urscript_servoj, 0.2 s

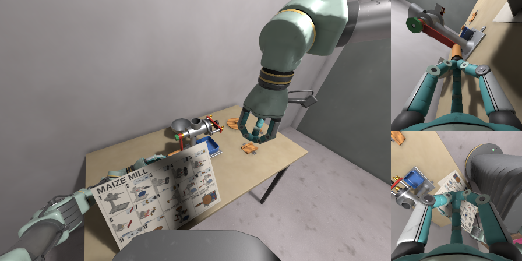R joints 138 34 -118 114 -81 93 73, 402 -151 1199, 0 0 -100, -83 56 0, 0, tips 0 -8 144, 6 1 143, -5 2 143. L joints 40 33 -66 44 -20 68 91, 607 182 847, 51 -86 0, -75 -44 -50, 0, tips 0 8 147, 5 -3 147, -7 -3 147. Torso joints 425. Base. Camera 110 3 1469, 76 1 -65, 1 -100 0
servoj([2.4036, 0.5872, -2.0556, 1.9873, -1.4212, 1.6241, 1.2687]) # right
rq_move(255) # right
set_thumb([0.000, -0.008, 0.144]) # right
set_index([0.006, 0.001, 0.143]) # right
set_middle([-0.005, 0.002, 0.143]) # right
servoj([0.7000, 0.5772, -1.1474, 0.7613, -0.3426, 1.1792, 1.5930]) # left
rq_move(255) # left
set_thumb([0.000, 0.008, 0.147]) # left
set_index([0.005, -0.003, 0.147]) # left
set_middle([-0.007, -0.003, 0.147]) # left
set_torso([0.425])
set_base([0.000, 0.000, 0.0000])

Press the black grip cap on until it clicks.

set_thumb([0.000, 0.000, 0.139]) # right
set_index([-0.005, -0.005, 0.135]) # right
set_middle([0.006, -0.004, 0.136]) # right
servoj([0.6953, 0.5842, -1.1469, 0.7711, -0.3419, 1.1782, 1.5929]) # left
set_thumb([0.000, 0.004, 0.144]) # left
set_index([-0.001, -0.001, 0.144]) # left
set_middle([-0.001, 0.000, 0.144]) # left
set_base([0.000, 0.000, -0.0002])
